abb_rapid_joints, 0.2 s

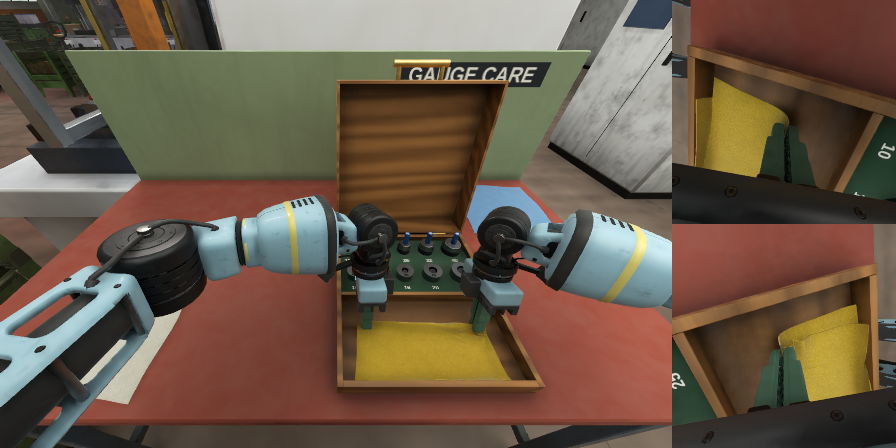R joints 98 53 -88 102 -87 94 -40, 421 -285 32, -31 0 -95, -95 1 31, 2. L joints 101 1 -92 74 -82 89 -16, 425 -61 34, -31 -1 -95, 95 1 -31, 3. Torso joints 445. Base. Head 0 41. Camera 175 0 516, 75 0 -66, 0 -100 0
T_ROB_R: MoveAbsJ [97.7,52.8,-88.4,102.4,-86.7,94.4,-39.5], vmax, fine, tool0;
T_ROB_R: g_MoveTo 2.3;
T_ROB_L: MoveAbsJ [101.0,0.8,-92.5,74.2,-82.4,89.1,-16.2], vmax, fine, tool0;
T_ROB_L: g_MoveTo 2.8;
Set_torso [445.4];
Set_base [0.0,0.0,0.0];
Set_head [0.1,41.3];

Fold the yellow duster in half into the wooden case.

T_ROB_R: MoveAbsJ [98.8,52.1,-89.5,100.8,-88.1,92.5,-40.6], vmax, fine, tool0;
T_ROB_L: MoveAbsJ [101.5,0.4,-93.0,72.3,-84.0,88.2,-17.8], vmax, fine, tool0;
T_ROB_L: g_MoveTo 5.5;
Set_base [0.1,-0.1,0.0];
